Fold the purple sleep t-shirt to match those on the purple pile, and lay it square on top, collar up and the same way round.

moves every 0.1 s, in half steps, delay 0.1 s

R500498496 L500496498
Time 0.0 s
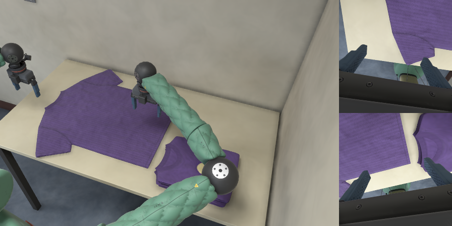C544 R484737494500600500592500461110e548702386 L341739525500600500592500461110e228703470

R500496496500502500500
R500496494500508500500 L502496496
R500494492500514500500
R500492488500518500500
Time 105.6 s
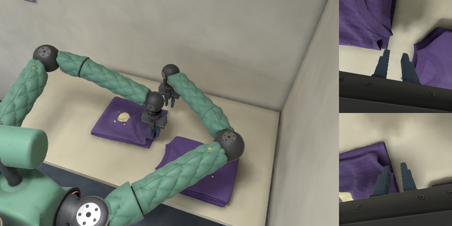C544 R510776545500600500594500466022e562717430 L492776495500600500594500466024e373690525

hold
R486496502502500500540 L486498504500500500540
R474498508502500502540 L474498508
R460502514500500502540 L460502514
R452506516500500502539e478506538 L452506518500500502500e470508512
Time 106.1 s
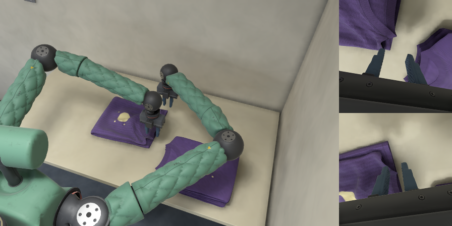C544 R507776547499600501594501466036e561717431 L489776496500600500594500466054e370690525

R452512516 L452512520
R458514514502500502500 L460516514502500502500
R468518510502498504500 L468520510502500504500
R476522508502500504500 L476522506502500504500
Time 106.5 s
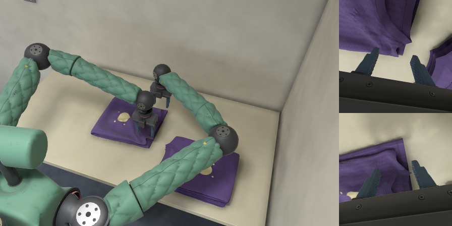C544 R498779550498600501594502466064e558717437 L480780500498600501594502466064e363690528

R482528506502500504500 L482528504502498504500
R484532504502500506500 L486532504502498504500
R490528500 L490528502502500504500
R494520500 L494520500e514516502
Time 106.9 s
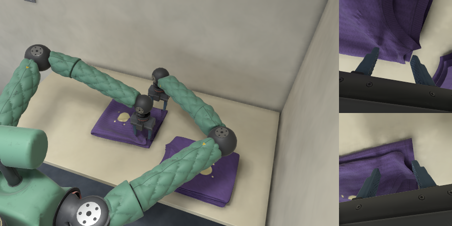C544 R495786551494600502594506466064e558721439 L477786501495600502594505467064e362692529

R496510498 L496508498
hold
R498496498 L498496498500500500500
hold
R498496500500500502500
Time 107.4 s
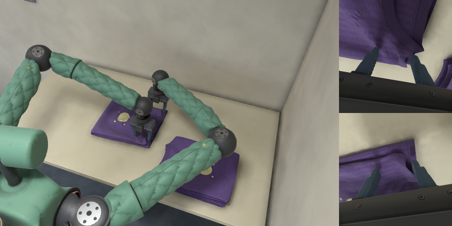C544 R494788551494600503594507466064e558723439 L476789501494600502594506466064e363692529

hold
hold
R498496498
hold
R498502498 L498502498
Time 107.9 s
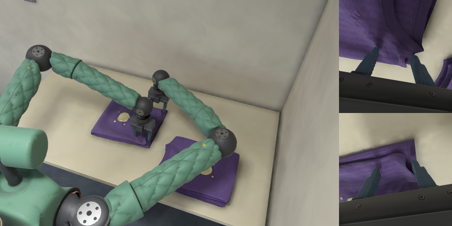C544 R494788552493600502594507466064e558723439 L476789501494600502594506466064e363693529

R498510498 L498510498
R498518498 L500516498
R500520500 L502520498500500502500
R500522500 L502522498
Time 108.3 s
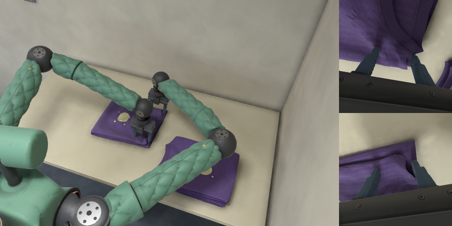C544 R494792551493600502594507466064e558724439 L476791501494600502594507466064e364694529

R498524498 L500522498
R498522498 L500520498
R498516498 L498516498
R498512498 L498512498
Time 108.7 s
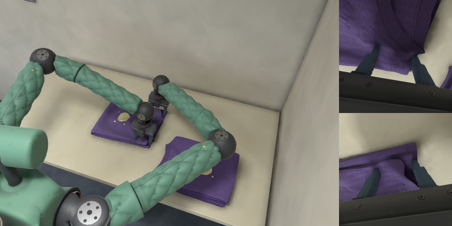C544 R495797552493600502594507466064e558727439 L477796501493600502594507466064e366697529

R498508498 L498506500
R498506500
R498506500500500502500 L498504500
hold
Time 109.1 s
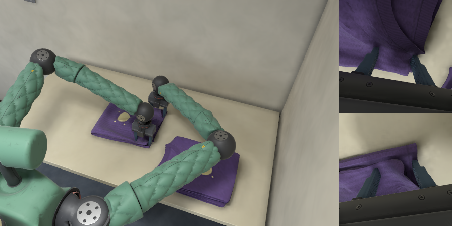C544 R495797552494600503594507466064e558728440 L477797501493600502594507466064e366698530

R498504498
hold
hold
R498502498
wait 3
R496502500500500502497 L498502498502500502497
L496502500
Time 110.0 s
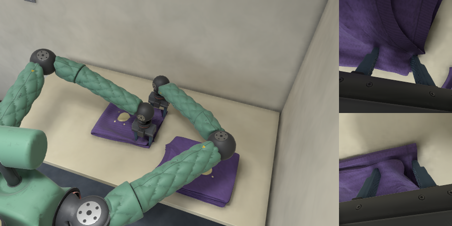C544 R495797551493600503594507466064e558728439 L477797501493600502594507466064e366698530

L496504500
R496504498500498500497 L494504500500500502497
R494504500 L494502500
R494502500502500502497 L494502500500500502497
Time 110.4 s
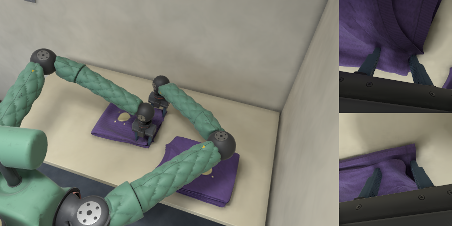C544 R494797552493600502594507467059e558728440 L477797501492600503594508466059e367698529

R494502500 L492504500
R496502498500500502497 L494504500500500500497
R494504500 L494502500
R494504500500500502497 L494502500500500502497
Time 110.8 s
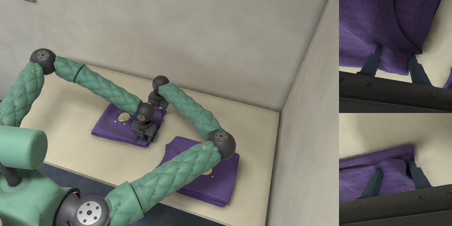C544 R494797552492600503594508466053e558728440 L477797501493600503594508466054e366698530

L494504500
R496502498500500502497 L494502500502500502497
R494504500
R494504500502500502497 L494504500500500502497
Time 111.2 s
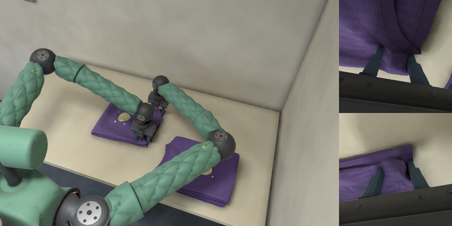C544 R494797552492600503594509466048e558728440 L476797501492600504594509466049e366697530

L494504500
R494504498500500502497 L494502500500500502497
hold
R494504500500500502497 L494504500500500500497
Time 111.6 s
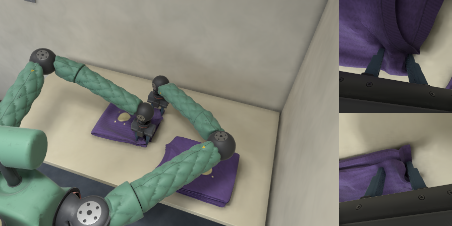C544 R493797552491600503594510467043e558728440 L476797501491600504594510466044e366697530

R494504500
R494504500500500502497 L494502500500500502497
R494504500 L494502500
R494504500500500502497 L494502500500500502497
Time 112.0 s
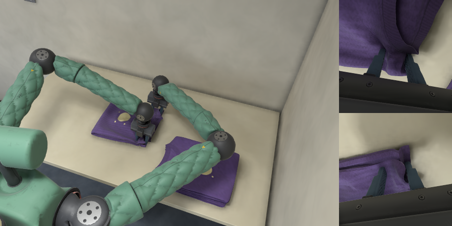C544 R493797552490599503594510466039e558729440 L475797501491599504593510466040e366697530

hold
R494504500502500502497 L494504500500500502497
L494502500
R494504498500500502497 L494502500500500502497
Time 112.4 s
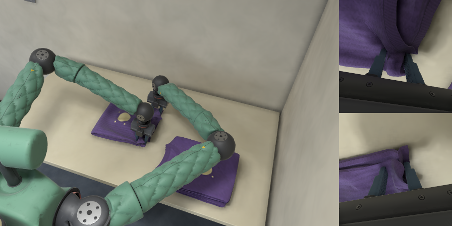C544 R492797553490599504594511466034e558729440 L475797502490599504593511466036e366697530

hold
R492502500500500502497 L494502500502500502497
hold
R494504500500500502497 L494502498500500502497
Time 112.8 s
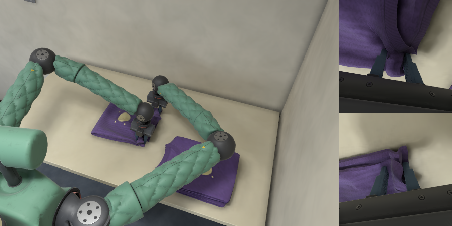C544 R491797553489599504593512466030e558729440 L474797502489599505593512466033e366697529

L494502500
R494504500502500502497 L494502500500500502497
L494502500
R494502498500500502497 L494502500500500502497
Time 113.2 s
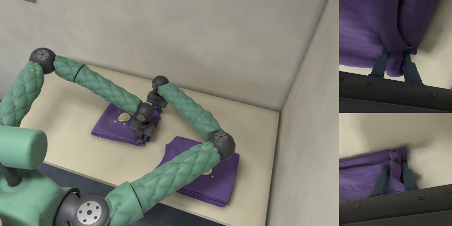C544 R491797553488599505593513466026e558729440 L474797502488599505593513466030e366696529

hold
R492504500500500502497 L494502500
L494502500500500502500
R494502500502500504497 L494502500
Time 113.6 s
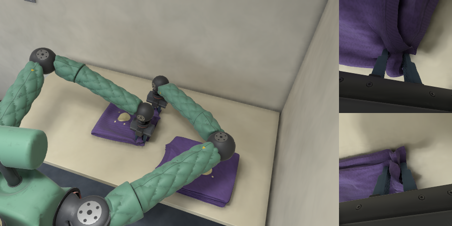C544 R491797553487599505593514466022e558730440 L473797502487599505593514466029e366696529

R494502500 L494502500502500502497
R494504500500500502497
R494504500500500502500 L494502498500500502500
R496502500500500502497
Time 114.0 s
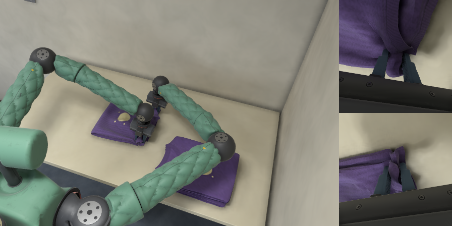C544 R490797553486599505593515466020e558730440 L473797502486599506593515466028e367696529

hold
R496504500
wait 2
L496504500500498502497
hold
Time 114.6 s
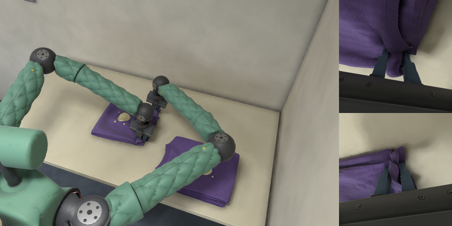C544 R490797553485599505593516466018e558730440 L473797502486599506593515466028e367696529

hold
hold
hold
R496502500502498500491 L496502498500500500490
R496502498502498500491 L496502498500500500490
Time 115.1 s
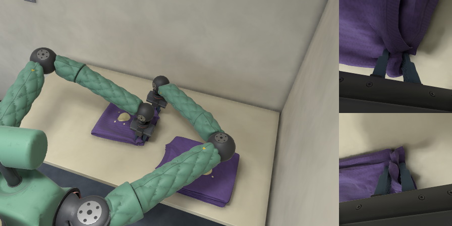C544 R490797553485599505593516466018e558730440 L473797502485599506593516467021e367696529

R498504498500500500491 L496504498500502500490
R498502500500500500493 L496504498500502500490
R498502500500500500493 L496504498500500500492
R498502498500500500495 L496504498500500500492
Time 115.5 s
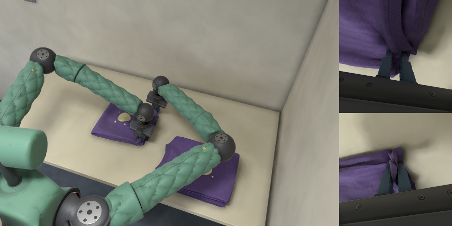C544 R490797553485599506593516467011e558731440 L473797502485599506593516466014e367696529

R498502498500500500495 L498504498498500500493
R498502500500500500495 L498504498498500500493
L496504498500500500493
hold
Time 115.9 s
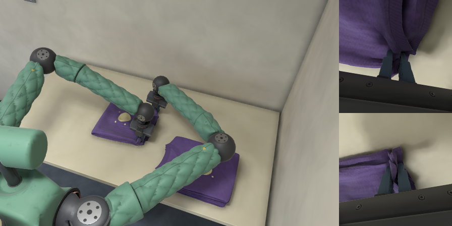C544 R490797553485599505593516467010e558731439 L473797502485599506593516466013e367696529

hold
hold
R496498500500500498500 L496498498498500498500
R494492500 L494492500
R492482500498500496500 L490484500496500496500
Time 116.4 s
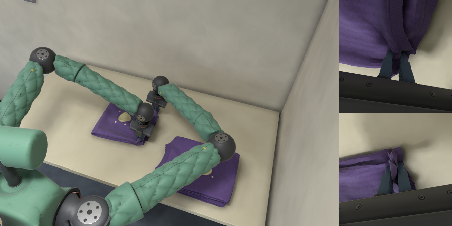C544 R490797553485599505593516467010e558731440 L473796502486599506593516466012e367695529

R490472502498500494500 L490476500496500494500
R488464502498502492500 L488470500496500492500
R488462500498502492500 L488466500498500492500
R490464500498500492500 L488464500498498492500e474496506
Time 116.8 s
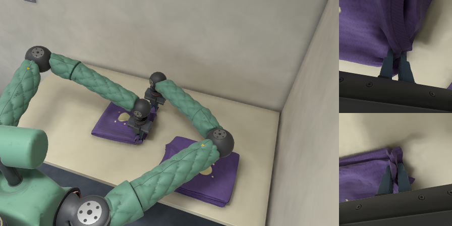C544 R488792554490599504593511466010e556727442 L471792503490599504593511466011e362695530

R490464502498500492500 L490464500496498492500e474494504
R490464502496500492500 L490464502496500492500e472502506
R490466502496500492500 L488466502496500492500e472508508
R490464502498500492500 L488468502496500492500
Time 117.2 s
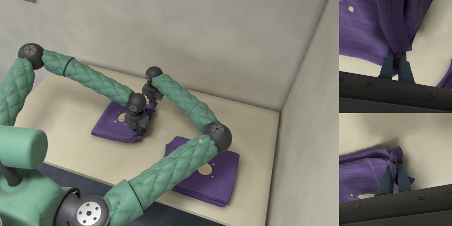C544 R486785554495600501594505466010e554723444 L469785504495600501594505466011e355692530

R490468500498500492500 L490468502498500494500
R492474500 L492476500498500496500
R494482500500502496500 L494482500498500496500
R496490500500502498500
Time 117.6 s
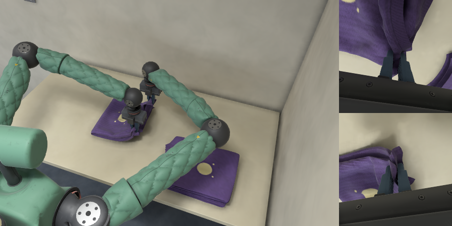C544 R485779555499600500594501466010e552718447 L467779504499600500594501466011e349690531

hold
hold
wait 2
L498496498
R498490498e492500512 L498490498
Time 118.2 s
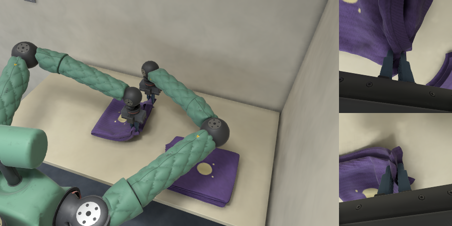C544 R485779555500600500594500466010e551718447 L467779504500600499594500466011e348691531

R498480500e492488510 L498482498e506494502
R498468500e492478510 L498470498e506482502
R498460498e494474510 L498460496e506476504
R498450498e494466510 L498450498e504470504
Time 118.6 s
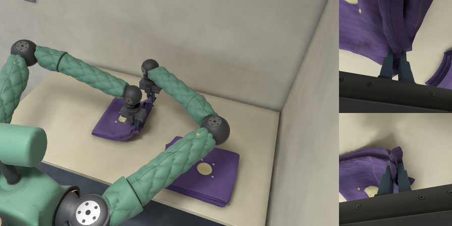C544 R485775555500600500594500466010e551714447 L467776504500600499594500466011e348687531

R498444498e494462510 L498444498e504466504
R498446498e492462510 L498448498e504468504
R498450500e492464510 L498452498e504470504
R496460500e492470512 L496460498e506474504
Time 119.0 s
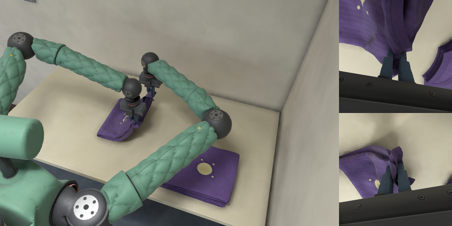C544 R485765555500600500594500466010e551704447 L467765504500600499594500466011e348677531

R496458500e494470512 L498456500e504472504
R498456498e494468510 L498456498e506472504
R498458498e494470510 L498460498e506474504
R498456498e494470510 L498456498e506474504
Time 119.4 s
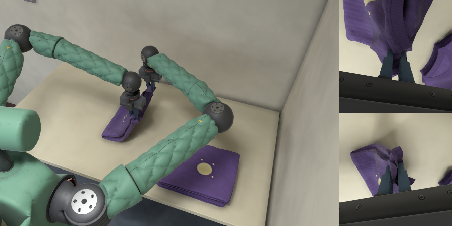C544 R485757555500600500594500466010e551696447 L467757504500600499594500466011e348669531

R498456498e494470512 L498456498e506474504
R498458498e494470512 L496458498e506474506
R496454498e492466512 L496456498e506470504
R496452500e492466512 L498452498e506470504
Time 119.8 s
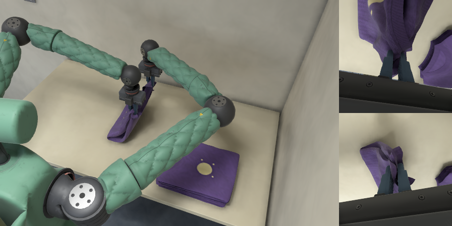C544 R485748555500600500594500466010e551688447 L467748504500600499594500466011e348661531

R498454498e492466512 L498454498e506472504
R498458498e494470512 L498458498e506474504
R498458498e494470512 L498460498e506474504
R498458500e492470512 L498458498e506474504
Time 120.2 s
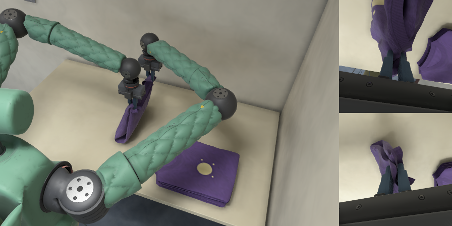C544 R485739555500600500594500466010e551679447 L467739504500600499594500466011e348652531

R498458498e492470512 L496460498e506476504
R496460498e492472512 L496460498e506476506
R496466498e494472512 L496466498e508476506
R496476500e492482512 L498476498e508486506
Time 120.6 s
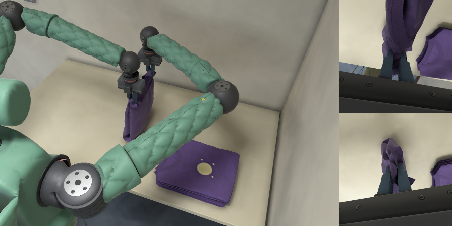C544 R485731555500600500594500466010e551671447 L467731504500600499594500466011e348644531

hold
hold
hold
R498494498
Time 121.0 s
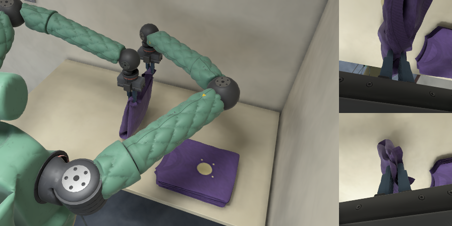C544 R485729555500600500594500466010e551667447 L467729504500600499594500466011e348640531

L496494498
hold
hold
hold
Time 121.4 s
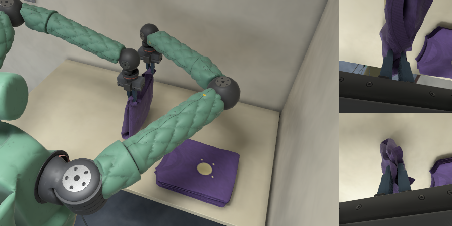C544 R485729555500600500594500466010e551667447 L467729504500600499594500466011e348640531

L498496498
hold
hold
R502490498500502500500 L494490500502504500500
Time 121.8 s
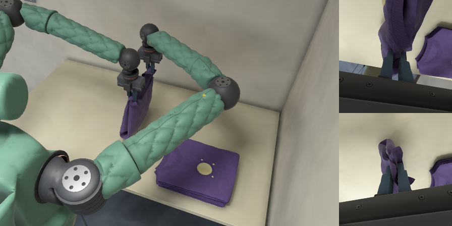C544 R485729555500600500594500466010e551667447 L467729504500600499594500466011e348640531

R506484500500504500500 L492484504502508500500
R510480500500508500500 L490480506502510500500
R510480500500512500500 L490480508500510500500
R512478500500514500500 L490480510500514500500
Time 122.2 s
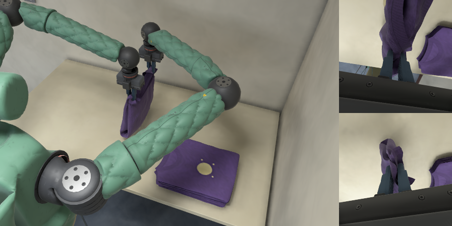C544 R487727555500600500593500463010e552666446 L466727505500600500593500462011e347639531

R514478502500516498500 L488478514500516500500
R518476502500518498500 L488476516500518498500
R520474502500520500500 L486474518500520498500
R522472500500524500500 L484474522500524500500
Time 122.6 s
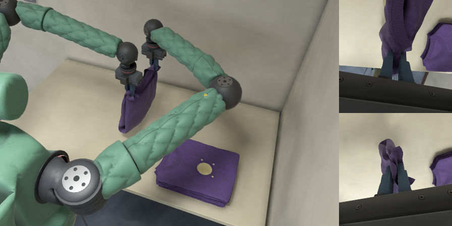C544 R490723556500600500588500453010e552665445 L465723508500600500588500452011e343640531

R524472498500526500500 L486472524500526500500
R526470498500528500500 L486470528500528500500e488508504
R528470498500530500500 L484470532500530500500
R528468496502532498500 L484470534502532500500
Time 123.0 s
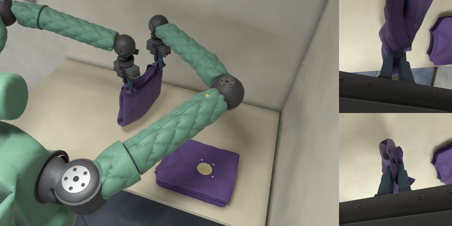C544 R496718556500600500578500437010e554663442 L462718514500600500578500437011e339640532

R526470494502530498500 L486472536502530500500
R524470494500530500500e498490500 L488472536500530500500
R524472494500532500500 L490472538500530500500
R522474492500532500500 L490476538500532500500
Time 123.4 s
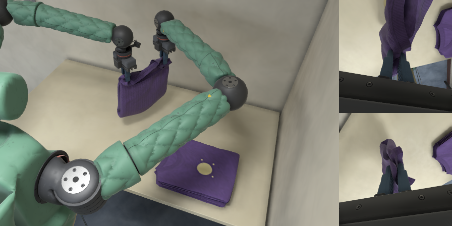C544 R502712555500600500562500422010e555660439 L460712522500600500562500421011e334641532

R522480490500532500500 L490478540500532500500
R520486490500530500500 L492486540500532500500
R518492490500530500500 L494492542502530500500e506518506
R516496488500532500500 L496496542502530500500
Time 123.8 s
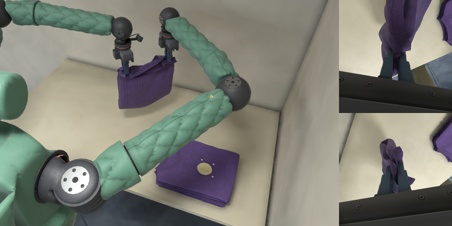C544 R507709553500600500543500410010e557658436 L458708530500600500542500409011e332643533

R516496488500532500500 L498496540500530500500
R516496488500532498500 L498496542500532500500
R512496488500530498500 L500498544502532500500
R508496486500530500500e498500504 L502496544502532500500
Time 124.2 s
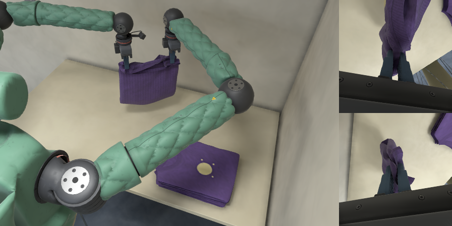C544 R511709551500600500521500402010e558658433 L459708540500600500521500402011e332646534

R508494486500530500500 L504496542500530500500
R508494486500532500500 L504496542500530500500e526522506
R506496486500532500500 L506496542500530500500e526518504
R504496486500530500500 L508496544502532500500
